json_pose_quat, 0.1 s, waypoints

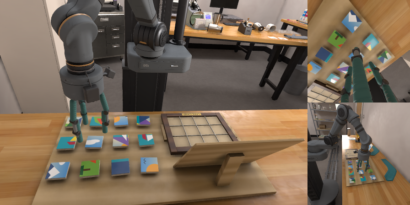R 485 -228 79, -1 0 -100, -6 -100 0, 72. Base. Camera 931 -130 483, -81 16 -56, 14 99 8
{"arm": {"position": [0.485, -0.228, 0.079], "rotation": [0.000, -1.000, 0.031, 0.004], "gripper": 0.072}, "base": [0.000, 0.000, 0.000]}

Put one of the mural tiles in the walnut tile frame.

{"arm": {"position": [0.486, -0.227, 0.062]}}
